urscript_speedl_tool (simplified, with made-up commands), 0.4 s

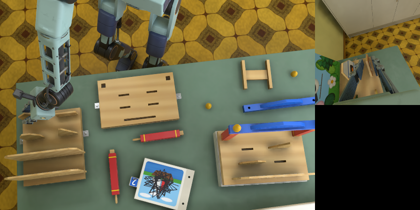R -466 1093 246, -63 78 -8, -13 0 99, 30. Camera 1194, 0 97 25, 100 0 0

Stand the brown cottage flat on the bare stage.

speedl(in_tool([-0.001, 0.000, 0.003, 0.00, 0.00, 0.00]), a=5)
rq_move(255)
